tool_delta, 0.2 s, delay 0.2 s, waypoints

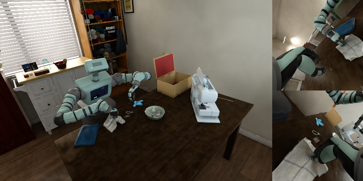R -247 779 1012, 0 100 0, 76 0 65, 0, tips 12 29 105, 17 42 105, 3 43 105. L -84 643 1062, 1 95 -30, 51 25 82, 25, tips 13 -21 104, 18 -58 105, 4 -58 105. Base. Camera 845, -4 47 88, 100 8 0

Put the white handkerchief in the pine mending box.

R495500457499500502499t503525489i499485493m501494497 L500499501500500500499t500500500i500500500m500500500 B500500500
